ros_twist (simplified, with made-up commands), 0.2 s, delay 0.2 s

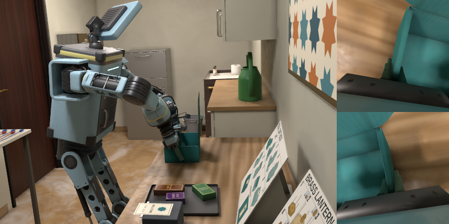R 459 -103 27, 40 3 -92, 8 -100 0, 9. L 434 141 19, 34 3 -94, 7 -100 0, 9. Base. Camera 725 -1728 612, -19 96 -21, 98 18 -6

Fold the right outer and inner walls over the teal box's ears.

right_twist: {linear: {x: -0.001, y: 0.000, z: -0.017}, angular: {x: 0.00, y: 0.00, z: 0.00}}
right_gripper: {position: 0.008}
left_twist: {linear: {x: 0.000, y: 0.000, z: 0.000}, angular: {x: 0.00, y: 0.00, z: 0.00}}
left_gripper: {position: 0.000}
cmd_vel: {linear: {x: 0.000, y: 0.000}, angular: {z: 0.00}}
